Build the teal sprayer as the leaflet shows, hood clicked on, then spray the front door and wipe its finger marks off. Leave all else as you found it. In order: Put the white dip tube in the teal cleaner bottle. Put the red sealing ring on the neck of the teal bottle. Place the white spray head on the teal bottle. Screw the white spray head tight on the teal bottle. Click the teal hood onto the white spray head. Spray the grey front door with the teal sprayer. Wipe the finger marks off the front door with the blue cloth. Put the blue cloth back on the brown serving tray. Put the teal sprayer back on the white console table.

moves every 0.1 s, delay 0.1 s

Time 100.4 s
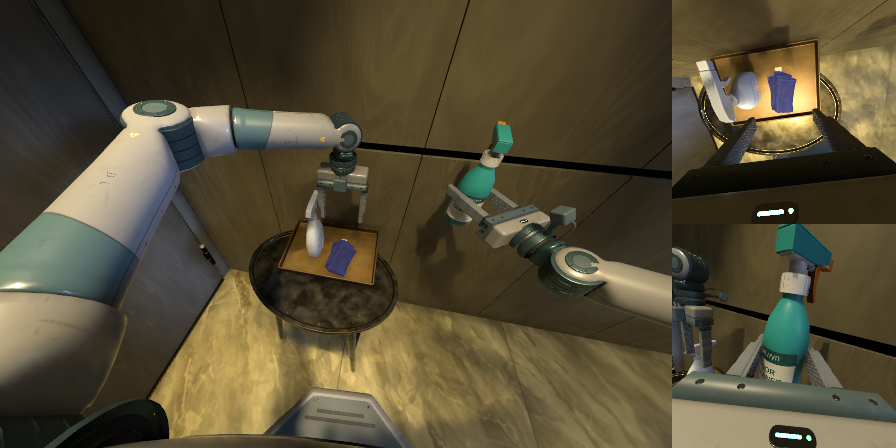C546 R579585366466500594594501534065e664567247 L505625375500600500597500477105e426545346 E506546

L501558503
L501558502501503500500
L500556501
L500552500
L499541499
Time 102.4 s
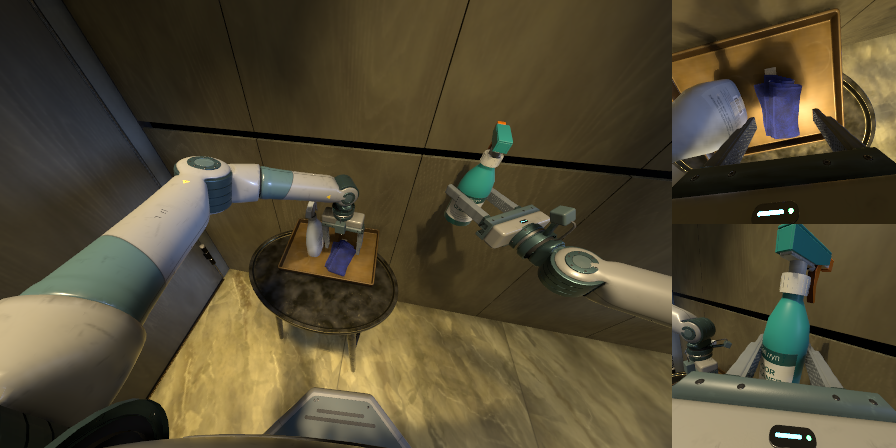C546 R579585366466500594594501534065e664567247 L506665377500600500596500471105e432570346 E506546

L499511499
L499522499
L499530499
L499529500
L499525500
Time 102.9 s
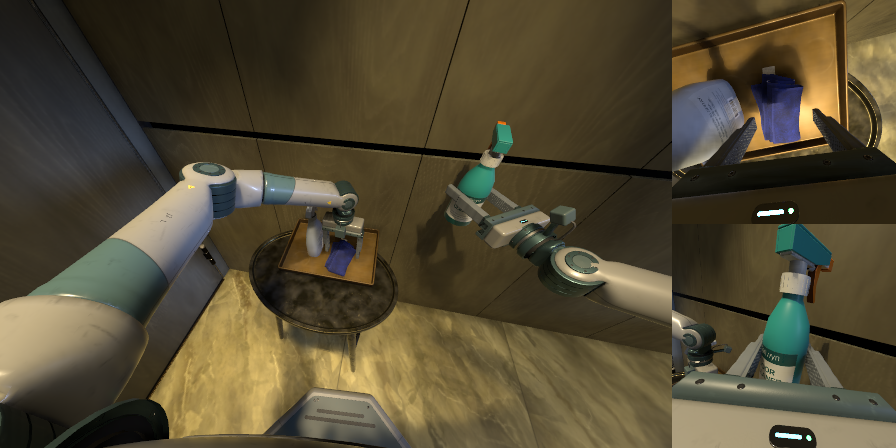C546 R579585366466500594594501534065e664567247 L506673377500600500596500471105e434575345 E506546

L499521499
L499513499
hold
hold
hold
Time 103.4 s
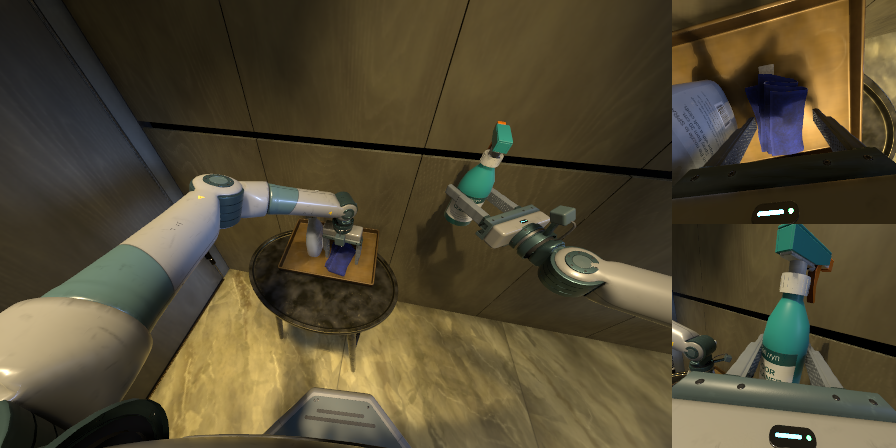C546 R579585366466500594594501534065e664567247 L506680377500600500596500471105e435579344 E506546

L500498499500500500460
L500498499500500500460
L500498499500500500460
L499499499500500500490
L499499499500500500490
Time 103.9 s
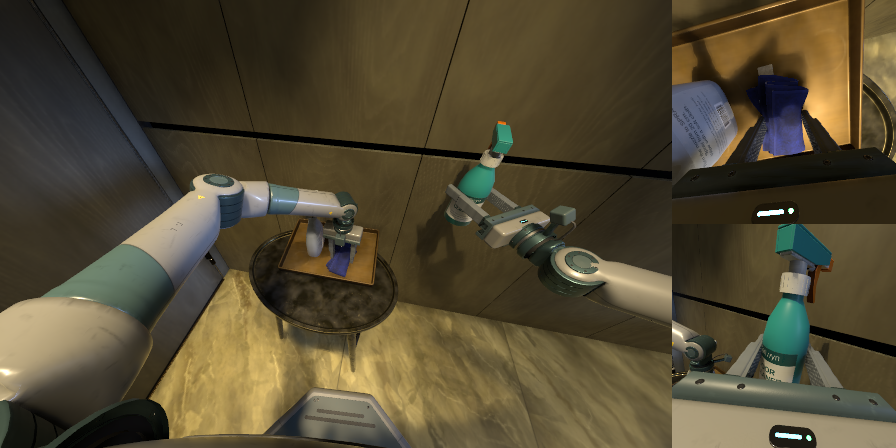C546 R579585366466500594594501534065e664567247 L506680377500600500596500471051e435579344 E506546

L499499499500500500490
L499499499501500500490
L499499500501500500490
L499499500500500500490
L499499500500500500490
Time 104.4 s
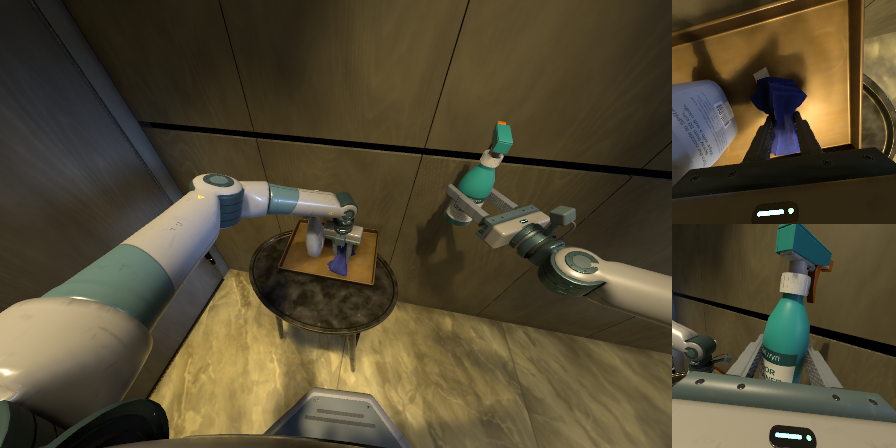C546 R579585366466500594594501534065e664567247 L506680377500600500596500471035e435579344 E506546

L500499499500500500490
L499499499500500500490
L499499499500500500490
L499499499500500500490
L499499499500500500490
